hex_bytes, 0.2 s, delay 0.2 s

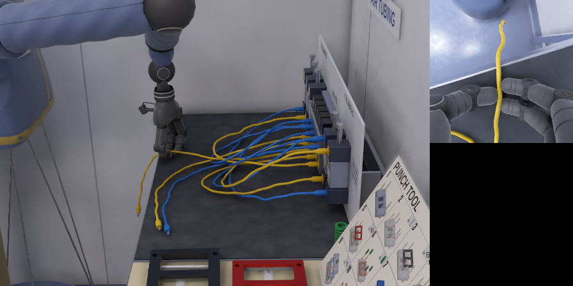R -157 816 1790, 4 100 -1, 38 -1 92, 1, tips 0 -15 160, 15 9 161, -15 8 162. Base. Camera 821, -1 40 92, 100 3 0

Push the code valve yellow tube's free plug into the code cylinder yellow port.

800800800800800800FFF8008127F68007F37FD8007F47FD800800800
